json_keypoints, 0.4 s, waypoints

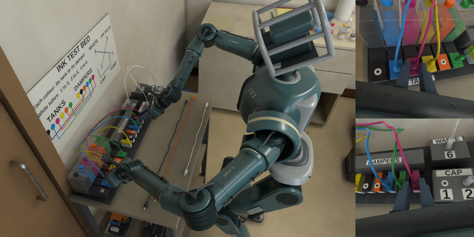R 593 -16 58, 71 12 -69, 18 -98 0, 19. L 593 316 60, 66 -25 -71, -34 -94 0, 19. Base. Camera 142 836 986, 22 -67 -71, -96 -28 -3
{"right": {"points": [507.5, -31.4, 140.8, 589.9, 2.6, 58.1, 596.7, -35.5, 58.3]}, "left": {"points": [513.6, 345.6, 144.5, 586.5, 298.0, 59.7, 599.7, 334.4, 59.5]}, "base": [0.0, 0.0, 0.000]}

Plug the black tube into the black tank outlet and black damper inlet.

{"right": {"points": [501.7, -34.2, 148.3, 582.6, 0.6, 64.5, 589.8, -37.5, 64.6]}, "left": {"points": [510.7, 347.0, 151.4, 581.9, 299.9, 64.9, 595.5, 336.2, 65.0]}, "base": [-0.2, 0.1, 0.000]}
